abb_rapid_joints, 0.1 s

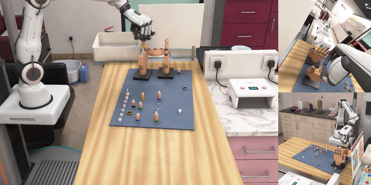R joints -40 11 93 -59 67 55, 604 315 210, 8 -2 -100, 96 -27 8, 0, tips 24 55 154, 27 76 156, 9 63 89, -14 60 79, -31 59 72. Torso joints 411. Base. Camera 714 -1308 823, -8 86 -50, 100 8 -2
MoveAbsJ [-40.5,10.7,93.3,-59.0,66.7,54.9], vmax, fine, tool0;
g_MoveTo 0.0;
Set_thumb [24.4,54.8,154.0];
Set_index [26.5,75.6,156.4];
Set_middle [9.2,63.4,89.2];
Set_ring [-14.1,60.2,79.4];
Set_little [-31.0,59.4,71.9];
Set_torso [411.2];
Set_base [0.0,0.0,0.0];

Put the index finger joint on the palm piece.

MoveAbsJ [-40.5,10.7,93.7,-59.1,66.5,55.7], vmax, fine, tool0;
g_MoveTo 0.2;
Set_thumb [25.7,64.8,148.8];
Set_index [27.9,65.7,151.0];
Set_middle [9.2,63.5,89.1];
Set_ring [-14.3,60.6,79.2];
Set_little [-30.4,59.3,71.8];
Set_base [0.1,0.1,0.0];
